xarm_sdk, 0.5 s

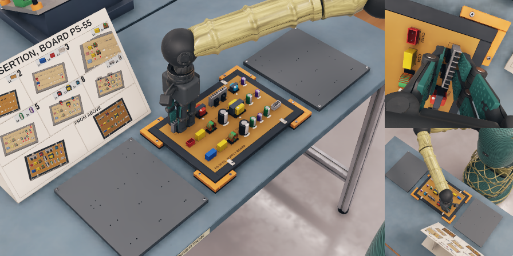R 747 91 49, 0 0 -100, 100 9 0, 23. Camera -68 724 1102, 53 -44 -72, -63 -77 0
arm.set_servo_cartesian([747.4, 90.9, 48.8, 179.9, 0.0, 95.2])
arm.set_gripper_position(178)

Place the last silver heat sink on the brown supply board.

arm.set_servo_cartesian([742.2, 79.2, 113.0, 179.9, 0.0, 95.2])
arm.set_gripper_position(375)
